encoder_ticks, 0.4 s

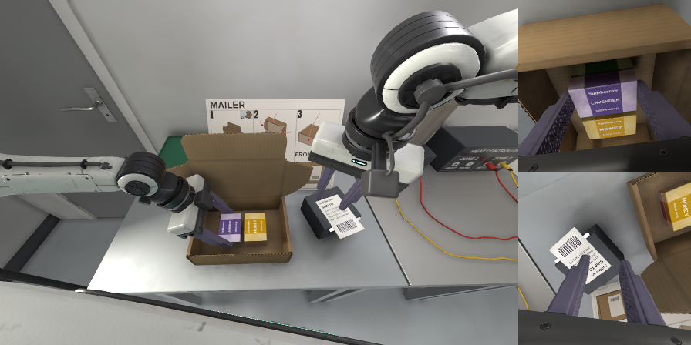R joints 124 32 -107 122 -72 79 -75, 366 -109 1062, 13 -5 -99, 35 94 0, 40. L joints 82 64 -101 134 78 -54 -9, 332 128 910, 8 -43 -90, 98 19 0, 81. Torso joints 403. Base. Head 9 49. Camera 147 12 1370, 65 10 -75, 15 -99 0
3457,2408,834,3440,1224,2950,1200,40,2981,2780,898,3577,2939,1436,1948,81,403,0,0,2048,2146,2603

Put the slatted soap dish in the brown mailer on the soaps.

3457,2408,834,3441,1224,2950,1200,40,2985,2783,902,3579,2947,1432,1946,91,403,0,0,2048,2146,2603
